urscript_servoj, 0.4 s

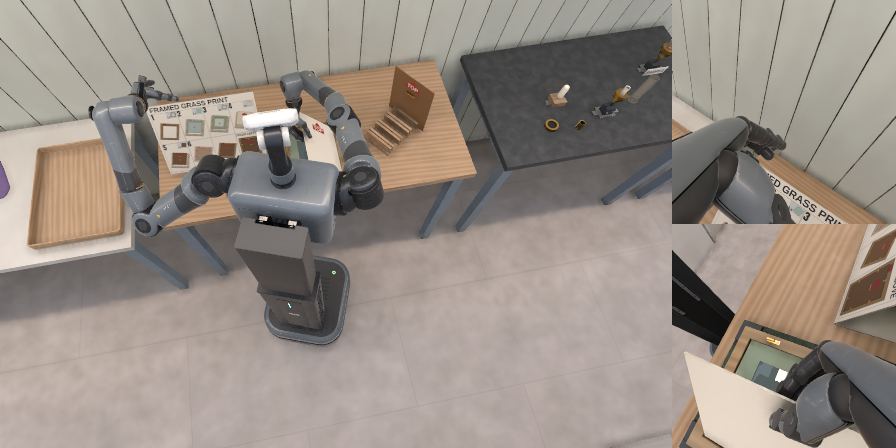R joints 83 -1 -103 26 -63 92 122, 480 49 148, -22 -73 -65, -36 68 -64, 1, tips 17 39 124, 24 57 124, 6 55 125, -13 53 121. L joints -27 45 75 126 -107 89 -112, 352 489 470, 63 -40 -66, -41 -90 14, 96, tips 17 13 122, 29 -106 123, 6 -107 125, -18 -107 121. Torso joints 814. Base. Camera -449 -226 1529, 38 6 -92, 17 -99 0
servoj([1.4520, -0.0164, -1.7943, 0.4615, -1.0965, 1.6085, 2.1288]) # right
rq_move(252) # right
set_thumb([0.017, 0.039, 0.124]) # right
set_index([0.024, 0.057, 0.124]) # right
set_middle([0.006, 0.055, 0.125]) # right
set_ring([-0.013, 0.053, 0.121]) # right
servoj([-0.4756, 0.7842, 1.3038, 2.2066, -1.8602, 1.5615, -1.9547]) # left
rq_move(0) # left
set_thumb([0.017, 0.013, 0.122]) # left
set_index([0.029, -0.106, 0.123]) # left
set_middle([0.006, -0.107, 0.125]) # left
set_ring([-0.018, -0.107, 0.121]) # left
set_torso([0.814])
set_base([0.000, 0.000, 0.0000])

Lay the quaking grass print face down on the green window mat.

servoj([1.5778, 0.1354, -1.8243, 0.9282, -1.1942, 1.3178, 2.3356]) # right
rq_move(192) # right
set_thumb([0.017, 0.027, 0.123]) # right
set_index([0.026, 0.068, 0.124]) # right
set_middle([0.006, 0.067, 0.124]) # right
set_ring([-0.014, 0.065, 0.121]) # right
servoj([-0.4753, 0.7851, 1.3030, 2.2049, -1.8607, 1.5612, -1.9552]) # left
set_base([0.000, 0.000, 0.0002])
